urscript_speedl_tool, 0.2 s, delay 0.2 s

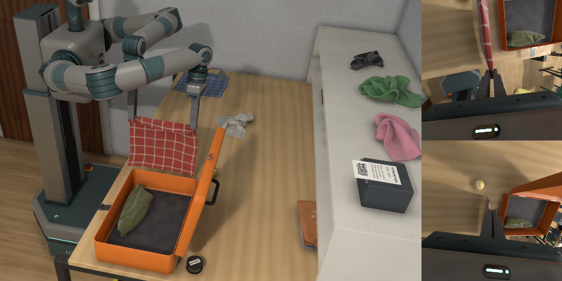R -10 821 1272, -3 98 -20, -18 -20 -96, 2. L -240 822 1316, -4 98 -20, -18 -21 -96, 10. Base. Camera 1068, 4 57 82, 100 -6 0

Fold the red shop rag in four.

speedl(in_tool([0.000, 0.000, 0.000, 0.00, 0.00, 0.00]), a=5) # right
rq_move(255) # right
speedl(in_tool([0.000, 0.000, 0.000, 0.00, 0.00, 0.00]), a=5) # left
rq_move(246) # left
set_base([0.000, 0.000, 0.00])
